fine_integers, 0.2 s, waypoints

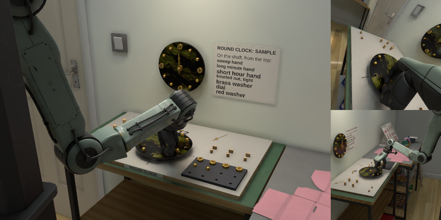R 511 -202 900, 1 0 -100, 87 49 1, 0, tips 22 41 128, 25 67 131, 8 53 78, -14 51 69. Base. Camera -572 -467 1517, 90 22 -38, 23 -97 -2
51090,-20222,89966,15848,27061,50,0,2203,4109,12840,2488,6686,13098,828,5315,7823,-1357,5067,6900,0,0,0

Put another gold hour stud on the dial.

51086,-20226,89258,15865,27076,40,54,2234,4555,12689,2557,6259,12904,826,5317,7813,-1355,5072,6893,0,0,2
